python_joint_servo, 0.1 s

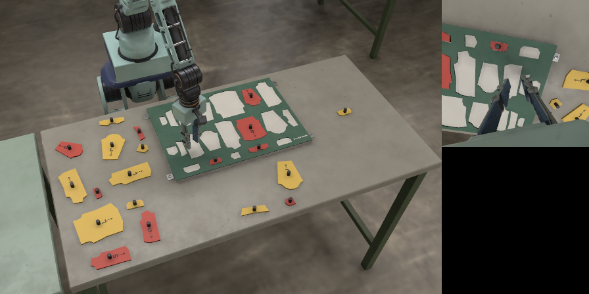R joints -5 27 5 120 -4 32 -13, 437 72 58, 0 1 -100, 44 -90 -1, 30. Torso joints 397. Base. Camera 1439 -222 1222, -61 24 -76, 35 93 2
arm.servo_j([-0.093, 0.478, 0.091, 2.096, -0.065, 0.566, -0.226])
arm.gripper.move(0.030)
torso.move(0.397)
base.move(0.000, 0.000, 0.000)

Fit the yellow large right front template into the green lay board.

arm.servo_j([0.009, 0.482, 0.026, 2.086, -0.020, 0.576, -0.197])
